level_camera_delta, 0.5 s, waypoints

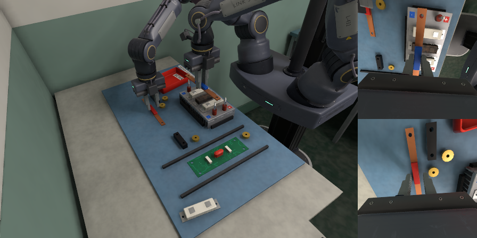R -134 511 636, 0 100 0, 88 0 47, 26. L 53 418 627, 0 100 0, 85 0 52, 15. Base. Camera 551, -4 68 73, 100 6 0

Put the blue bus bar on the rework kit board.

R616453503500599500507 L563510394500429500485 B500500500
